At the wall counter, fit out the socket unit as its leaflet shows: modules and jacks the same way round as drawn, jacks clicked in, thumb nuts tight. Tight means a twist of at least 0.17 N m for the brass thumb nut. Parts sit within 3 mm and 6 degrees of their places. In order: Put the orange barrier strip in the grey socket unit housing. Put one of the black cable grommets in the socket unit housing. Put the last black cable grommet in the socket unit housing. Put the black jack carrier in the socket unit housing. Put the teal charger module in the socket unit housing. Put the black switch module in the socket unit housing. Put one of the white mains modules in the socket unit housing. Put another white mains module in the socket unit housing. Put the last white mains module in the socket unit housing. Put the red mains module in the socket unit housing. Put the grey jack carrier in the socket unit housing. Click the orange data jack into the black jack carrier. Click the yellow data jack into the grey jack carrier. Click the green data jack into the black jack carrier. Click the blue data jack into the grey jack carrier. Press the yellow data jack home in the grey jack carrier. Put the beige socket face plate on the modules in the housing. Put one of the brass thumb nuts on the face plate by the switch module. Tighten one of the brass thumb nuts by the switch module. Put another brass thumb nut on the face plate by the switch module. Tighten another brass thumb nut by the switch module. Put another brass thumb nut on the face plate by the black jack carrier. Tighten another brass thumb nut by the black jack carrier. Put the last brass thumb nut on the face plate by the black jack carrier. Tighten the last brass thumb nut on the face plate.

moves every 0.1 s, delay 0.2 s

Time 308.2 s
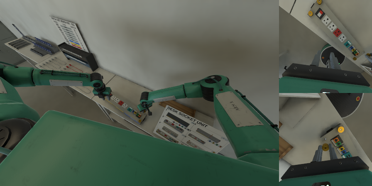C556 R511692334500600500413500451023e586585313 L436660345500600500600500496032e361563311 E514555

Re488485507
Re484479509
Re482478509
R501498499
hold
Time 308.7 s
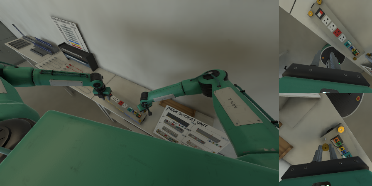C556 R511692334500600500413500451023e582579315 L436660345500600500600500496032e361562311 E514555

hold
hold
hold
R500504498
R500509498500500499500e499513497
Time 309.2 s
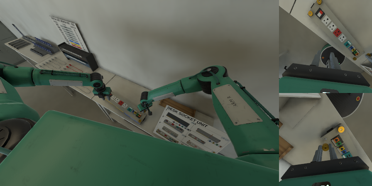C556 R511691334500600500413500451023e580575316 L436659345500600500600500496032e361562311 E514555

R500512498e499518496
R501511498e502518495
R501508498e504516495
R501505499e504514495
R500502499
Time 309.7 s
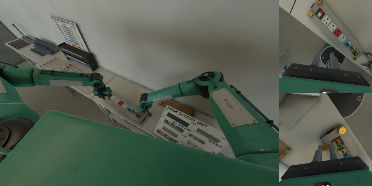C556 R511697333501600500413501451023e580581315 L437660345500600500600500496032e361563311 E514555

hold
hold
R501499499
hold
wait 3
R503501496
